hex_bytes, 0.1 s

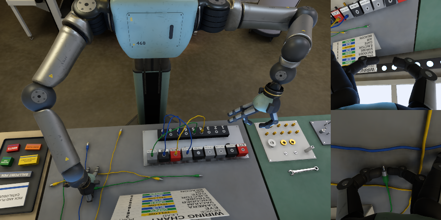R -303 1050 235, 0 100 5, -14 -5 99, 7, tips 0 -16 127, 23 99 132, 0 9 130, -23 97 134. L 391 678 398, -9 94 -34, 97 0 -25, 25, tips 0 22 129, 23 -102 129, 0 -20 130, -23 -103 129. Base. Camera 1049, 4 83 56, 100 -5 0

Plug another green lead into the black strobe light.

800800800800800800FFF8008168038007EF8108007E98028007E480B800800800800800800CE5800800800800800800800800800800800800800800800
